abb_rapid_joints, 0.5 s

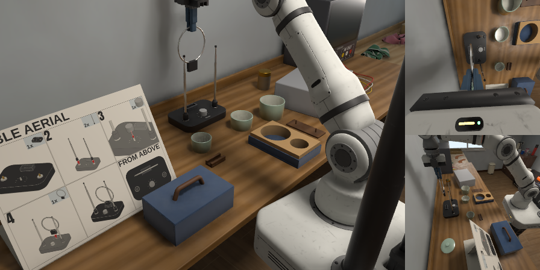R joints -1 41 45 0 94 81, 719 7 333, 0 0 -100, -99 -17 0, 4. Torso joints 536. Camera -292 651 652, 71 -48 -52, -56 -83 0
MoveAbsJ [-0.5,41.2,44.6,0.2,94.2,80.7], vmax, fine, tool0;
g_MoveTo 4.0;
Set_torso [536.4];

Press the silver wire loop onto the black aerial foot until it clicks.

MoveAbsJ [-0.6,43.6,58.8,0.2,77.3,80.7], vmax, fine, tool0;
g_MoveTo 0.5;
